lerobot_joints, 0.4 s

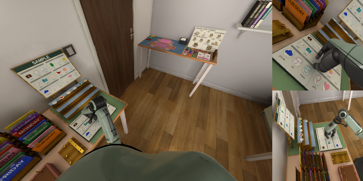R joints 7 11 122 24 -104 -31, 553 40 37, -2 -2 -100, 81 59 -2, 9, tips 19 36 149, 21 76 150, 8 53 90, -13 48 80. Torso joints 544. Base. Camera 94 -45 722, 55 -38 -75, -57 -82 0
{"j1.pos": 6.6, "j2.pos": 11.1, "j3.pos": 121.5, "j4.pos": 23.9, "j5.pos": -103.6, "j6.pos": -31.0, "grip.pos": 8, "thumb_x.pos": 19.1, "thumb_y.pos": 36.2, "thumb_z.pos": 148.9, "index_x.pos": 20.9, "index_y.pos": 75.5, "index_z.pos": 149.6, "middle_x.pos": 8.1, "middle_y.pos": 52.6, "middle_z.pos": 89.5, "ring_x.pos": -13.4, "ring_y.pos": 48.4, "ring_z.pos": 79.7, "t1.pos": 543.8, "forward.pos": 0.0, "left.pos": 0.0, "turn_left.pos": 0.0}

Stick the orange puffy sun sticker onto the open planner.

{"j1.pos": 7.7, "j2.pos": 9.9, "j3.pos": 123.4, "j4.pos": 25.5, "j5.pos": -101.4, "j6.pos": -30.4, "grip.pos": 5, "thumb_x.pos": 19.6, "thumb_y.pos": 40.2, "thumb_z.pos": 148.9, "index_x.pos": 20.8, "index_y.pos": 74.6, "index_z.pos": 150.2, "middle_x.pos": 8.0, "middle_y.pos": 52.5, "middle_z.pos": 89.1, "ring_x.pos": -13.4, "ring_y.pos": 48.4, "ring_z.pos": 79.5, "t1.pos": 543.3, "forward.pos": 0.0, "left.pos": 0.0, "turn_left.pos": 0.0}
